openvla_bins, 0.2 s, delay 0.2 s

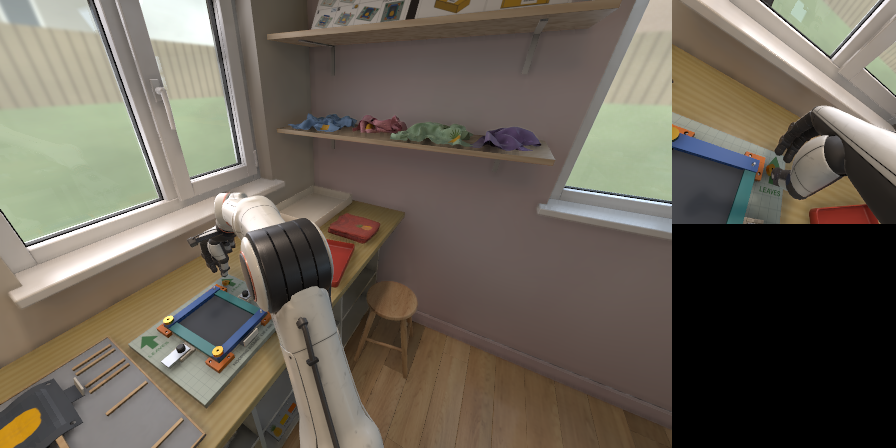R -385 151 863, -1 87 48, -76 -32 57, 20, tips 21 46 176, 33 89 177, 9 86 177, -14 59 83, -30 58 75. Base. Camera 1452, 0 -87 -49

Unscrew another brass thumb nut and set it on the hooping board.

122 133 120 128 153 142 57 128 128 128 128 128 128 128 128 128 128 128 128 128 128 128 128 128 128
